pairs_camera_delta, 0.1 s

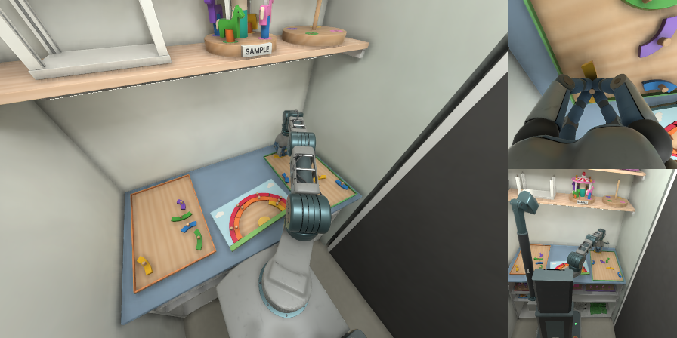R 175 -99 1074, -5 64 76, -52 64 -57, 7, tips 0 -12 157, 12 0 157, 0 14 157, -14 0 157. Base. Camera 784, 0 -69 -73

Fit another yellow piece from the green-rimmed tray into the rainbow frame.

position x=-11 y=+7 z=-25 rotation rx=+0.0 ry=+5.1 rz=+5.5 grip=-7 thumb thumb_x=+0 thumb_y=+10 thumb_z=-5 index index_x=-14 index_y=+0 index_z=-7 middle middle_x=+0 middle_y=-15 middle_z=-8 ring ring_x=+14 ring_y=+0 ring_z=-7 | base forward=+0 left=+0 turn_left=+0.0
